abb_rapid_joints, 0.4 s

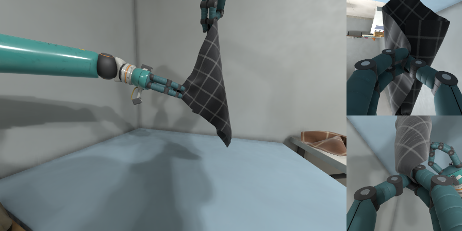R joints 136 61 -69 77 102 -101 -83, 562 -151 415, 34 10 -94, -66 73 -16, 0, tips 0 2 142, 12 1 147, -12 5 148. L joints 95 50 -63 79 -34 50 21, 564 -59 220, -7 -94 -32, 100 -9 2, 0, tips 0 5 145, 12 -2 147, -12 -2 147. Torso joints 424. Base. Head -5 8. Camera 194 -8 197, 99 -9 -14, -9 -100 0
T_ROB_R: MoveAbsJ [135.5,60.7,-69.1,77.0,102.4,-101.3,-83.0], vmax, fine, tool0;
T_ROB_R: g_MoveTo 0.0;
T_ROB_R: Set_thumb [0.0,2.1,141.5];
T_ROB_R: Set_index [11.5,1.3,146.7];
T_ROB_R: Set_middle [-11.5,5.1,148.4];
T_ROB_L: MoveAbsJ [94.9,49.6,-62.9,79.3,-34.1,49.6,20.6], vmax, fine, tool0;
T_ROB_L: g_MoveTo 0.0;
T_ROB_L: Set_thumb [0.0,5.3,145.0];
T_ROB_L: Set_index [11.5,-2.4,146.6];
T_ROB_L: Set_middle [-11.5,-2.2,147.0];
Set_torso [424.1];
Set_base [0.0,0.0,0.0];
Set_head [-5.0,8.1];

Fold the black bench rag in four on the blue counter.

T_ROB_R: MoveAbsJ [135.4,61.6,-71.6,79.1,102.0,-100.2,-66.7], vmax, fine, tool0;
T_ROB_R: g_MoveTo 0.1;
T_ROB_R: Set_thumb [0.0,22.2,127.7];
T_ROB_R: Set_index [11.5,-20.8,133.0];
T_ROB_R: Set_middle [-11.5,-21.4,132.8];
T_ROB_L: MoveAbsJ [101.1,53.9,-68.4,83.2,-39.5,48.0,28.5], vmax, fine, tool0;
T_ROB_L: Set_thumb [0.0,-22.1,126.9];
T_ROB_L: Set_index [11.5,20.4,133.4];
T_ROB_L: Set_middle [-11.5,21.5,133.2];
Set_base [0.1,0.0,0.0];
